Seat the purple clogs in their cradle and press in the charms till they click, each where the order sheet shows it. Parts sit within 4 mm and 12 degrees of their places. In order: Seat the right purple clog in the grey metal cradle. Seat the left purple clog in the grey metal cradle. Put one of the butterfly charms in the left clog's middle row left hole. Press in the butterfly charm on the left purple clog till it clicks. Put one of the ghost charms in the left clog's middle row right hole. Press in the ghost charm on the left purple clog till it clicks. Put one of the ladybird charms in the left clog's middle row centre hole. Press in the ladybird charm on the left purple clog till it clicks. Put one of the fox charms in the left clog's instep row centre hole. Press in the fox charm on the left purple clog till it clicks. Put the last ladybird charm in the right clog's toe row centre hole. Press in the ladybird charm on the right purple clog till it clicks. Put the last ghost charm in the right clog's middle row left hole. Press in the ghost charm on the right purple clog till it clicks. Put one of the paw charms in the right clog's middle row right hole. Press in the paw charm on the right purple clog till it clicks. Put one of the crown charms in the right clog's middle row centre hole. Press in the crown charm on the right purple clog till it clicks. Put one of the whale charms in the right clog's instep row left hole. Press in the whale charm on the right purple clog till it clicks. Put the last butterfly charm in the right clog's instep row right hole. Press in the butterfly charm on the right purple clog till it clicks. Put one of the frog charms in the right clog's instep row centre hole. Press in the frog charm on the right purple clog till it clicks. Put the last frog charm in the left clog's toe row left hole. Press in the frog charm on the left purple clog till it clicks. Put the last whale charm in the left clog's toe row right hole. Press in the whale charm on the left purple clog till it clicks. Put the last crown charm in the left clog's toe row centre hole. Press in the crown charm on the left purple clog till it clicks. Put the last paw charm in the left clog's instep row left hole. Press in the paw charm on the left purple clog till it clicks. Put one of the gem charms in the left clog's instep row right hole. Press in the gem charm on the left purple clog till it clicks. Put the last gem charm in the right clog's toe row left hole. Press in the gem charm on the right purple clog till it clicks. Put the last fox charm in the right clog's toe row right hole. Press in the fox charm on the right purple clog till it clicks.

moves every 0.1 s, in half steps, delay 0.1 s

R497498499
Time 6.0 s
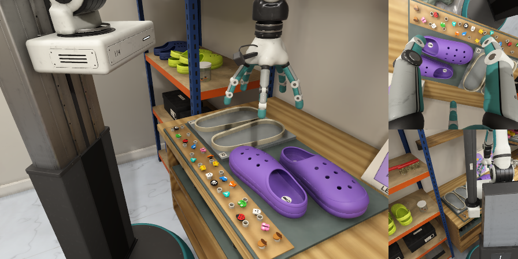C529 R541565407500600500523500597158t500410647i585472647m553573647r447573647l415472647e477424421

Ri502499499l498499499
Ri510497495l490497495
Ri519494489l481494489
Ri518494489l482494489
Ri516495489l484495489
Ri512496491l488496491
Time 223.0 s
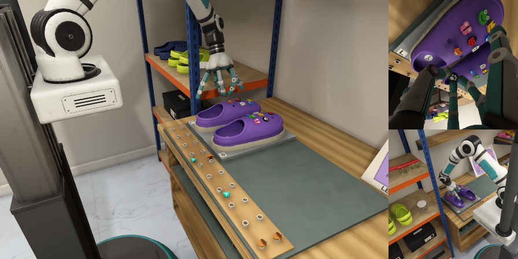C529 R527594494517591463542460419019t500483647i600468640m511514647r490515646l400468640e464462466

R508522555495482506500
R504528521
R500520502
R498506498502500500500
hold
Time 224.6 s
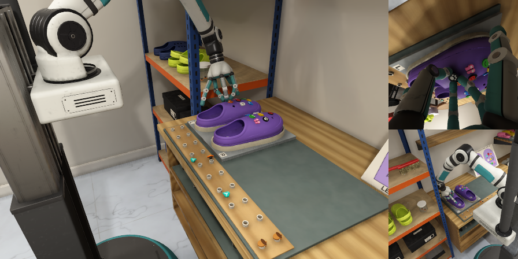C529 R529606505521591464557459428019t500483647i600468640m511514647r489515646l400468640e468474477

hold
Rt500503499m497498499
Rt500501500m500499500r501499500
R500498496t500499500m501500500r500501500
hold
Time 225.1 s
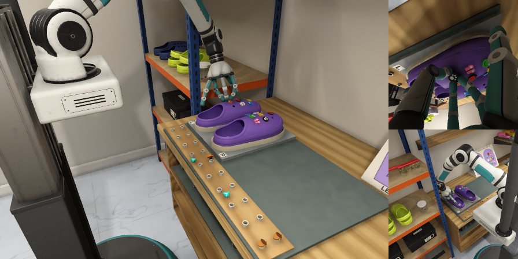C529 R529606505521591464557459428020t500483647i600468640m511515647r489515646l400468640e468474477

Rm501501500r499501500
R498498498t500499499r499502500
Rt500497499m502503499r498504500
Rr497504500
Rt500497500i502499499m501502500r498502500l498499499
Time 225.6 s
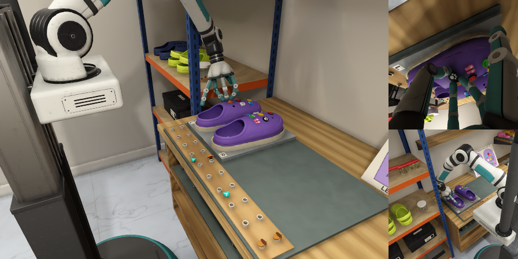C529 R529606505521591464557459428025t500480646i600468640m512516646r488517646l400468640e468474477

hold
Ri501500499l499500499
hold
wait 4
R498496496
hold
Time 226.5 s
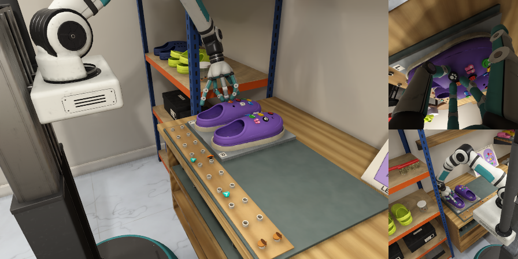C529 R529606505521591465557459428029t500478646i601467638m513518647r486518646l399467638e468474477

Ri505498497r500500501l495498497
Ri508497494r501500501l492497494
Ri508497493l492497493
hold
R500486498l498499498
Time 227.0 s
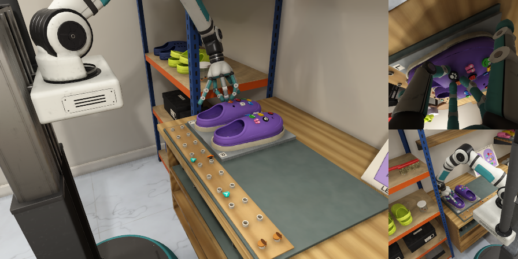C529 R529606505521591465557459428028t500478646i608465633m513518647r487518647l392465634e468474476

R502474498498500500500l498499498
R507476491494502501500
R512486481490502501500i501500499
R512498481i502499499
R505506488
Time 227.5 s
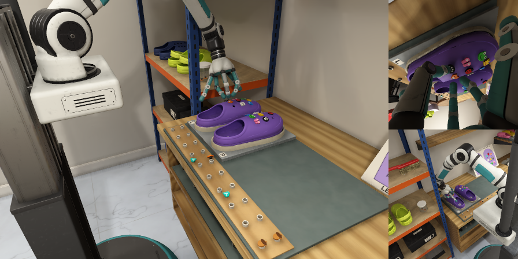C529 R531602503520589460556456430028t500478646i611464630m513518647r487518647l394465635e468474476

R501510490
R501514488
R501518486t500499501
R504522484t500497502
R502518484
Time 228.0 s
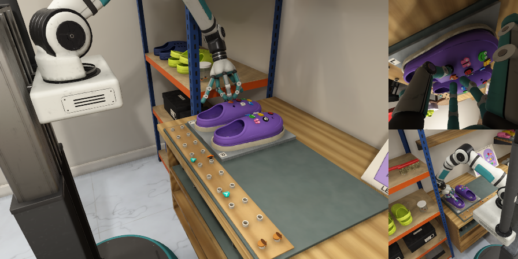C529 R531604502520590461556457430026t500481644i612463629m513518647r487518647l394465635e469475476

Rt500493505
hold
Rt500491506
R504514482t500493505m499499500r500499500l493498494
R502502484t500496502m499498499r501498499l494498494
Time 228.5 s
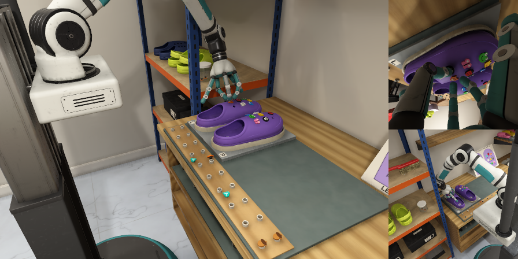C529 R531604502520590461556457429025t500482644i612463629m513518647r487518647l394465635e469475475

R499484486496500500500t500499501i497501503m498497498r502496498l497499497
R496454479496490504500t500498502i500500499m500499500r500499500l496499496
R491428469497478510500m500501501l498499498
R484442438498470516500t500499501m501501501l498499498
R483476406502462520500i504499496r500501500l497499498
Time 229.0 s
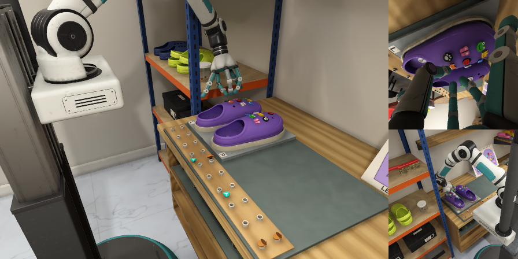C529 R531595498519590461563458435025t500479647i610464632m512516646r488516646l391464633e466467471

R487504392508458523500i504499496l496499496
R489516392514454525500
R490520402516454524500
R491518411516456522500
R492518419516458520500
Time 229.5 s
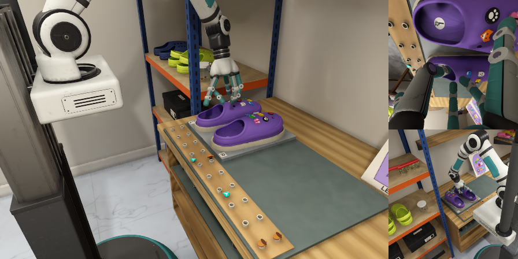C529 R527595472513596476591479463026t500479647i610464632m513517647r488517646l388463630e465456453

R494516423516458518500
R493514427517458514500
R492516425515458512500
R492518421513454511500
R492520417511450509500
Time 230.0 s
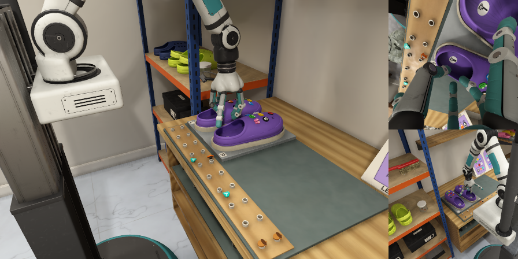C529 R525600452504600494600496500026t500479647i610464632m513517647r488517646l387463629e468453439

R489522408506446505500
R488522400502442502500
R488522398500440500500
R486524396500442500500
R487524394498446500500
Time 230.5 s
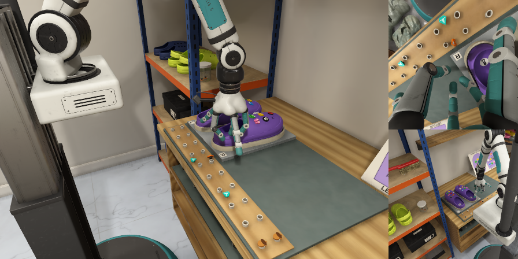C529 R522607425500600501585500553026t500479647i610464632m513517647r488517646l387463629e474456422

R489524394498448500500
R489524392498450500500
R487528392498456500500
R488530400498466500500
R490530419498476500500
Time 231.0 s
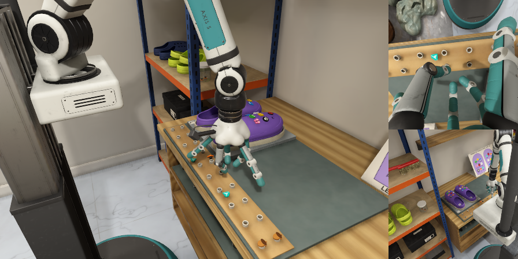C529 R520614399500600500556500583026t500479647i610464632m513517647r488517646l387463629e476460409

R493528449
R496522476500496500500
hold
hold
R496498502
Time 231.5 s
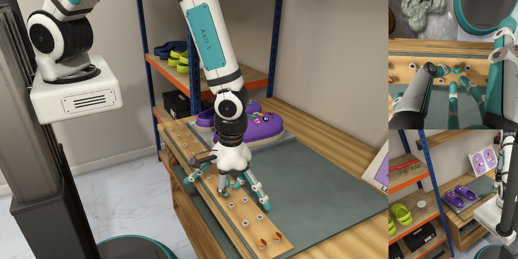C529 R519620386499600501547500588026t500479647i610464632m513517647r488517646l387463629e479465400

hold
hold
hold
R500500502
hold
R498498502
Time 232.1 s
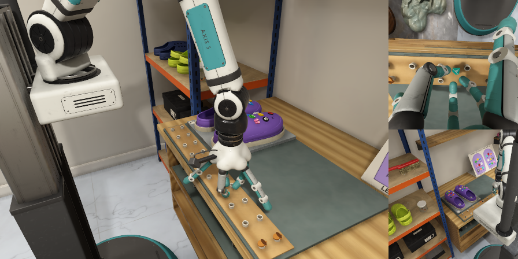C529 R519621386499600500547500588026t500479647i610464632m513517647r488517646l387463629e479465400

hold
hold
R494508501
R491518505500498498500
R493524505
R496522502
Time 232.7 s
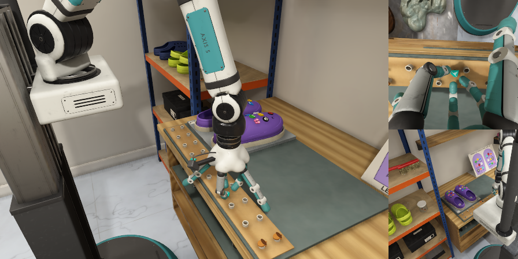C529 R518623387500600501546499589026t500479647i610464632m513517647r488517646l387463629e480466400

R498512500
R498502500
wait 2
Rt500504500i503499497m498497500r501498500
Rt500506500m497496500r502496500
Rm497496500
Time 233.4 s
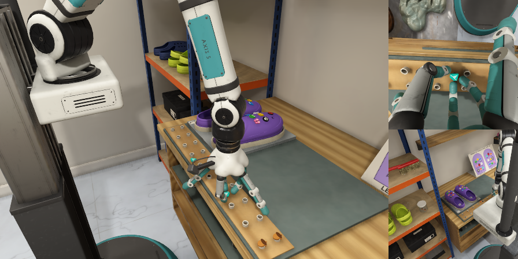C529 R518626387500600500546499589025t500480647i610464632m512516647r488517646l387463629e482468400

Rt500506500m497496500r503496500
Rt500503500m497496500r503496500
Rt500502498m498498498r501499499
Rt500505497i501500499m497497497r502498498l503501503
Ri499500501l505502504
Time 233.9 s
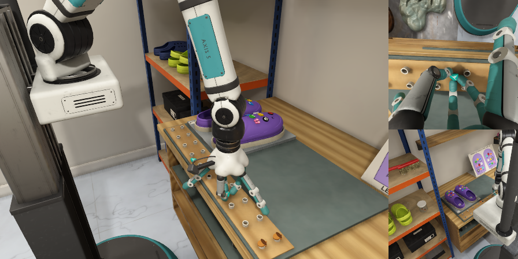C529 R518626387500600500546499589016t500484648i609464632m510513648r490513647l387463629e482468400

R498492502t500504498i498501502l506502505
R498478502i498501501r502497498l506502505
R502462520498498500500
R509450551500494500500i499500501l505501504
R518448580500486500500i495501504l505502504
